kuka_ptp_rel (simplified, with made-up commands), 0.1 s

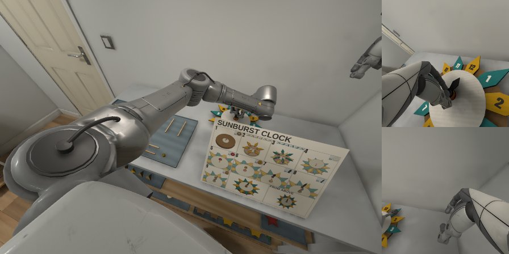R joints 99 53 -74 72 -98 71 -128, 760 -133 1263, 1 14 -99, 99 -10 0, 17, tips 16 28 122, 18 74 124, 7 47 80, -11 44 72. L joints 76 26 -89 68 61 -96 137, 757 168 917, 0 0 -100, -25 -97 0, 0, tips 18 -42 121, 20 -59 122, 7 -47 71, -11 -45 62. Torso joints 787. Base. Head 35 48. Camera 121 44 1484, 54 38 -75, 57 -82 0

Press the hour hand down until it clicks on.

R: GRIP(16.7)
L: SET_thumb({thumb_x -1.0, thumb_y 2.2, thumb_z 0.1})
L: SET_index({index_x -1.1, index_y -2.3, index_z 0.5})
L: SET_middle({middle_x 0.0, middle_y 0.7, middle_z 2.2})
L: SET_ring({ring_x 0.0, ring_y 0.9, ring_z 2.2})
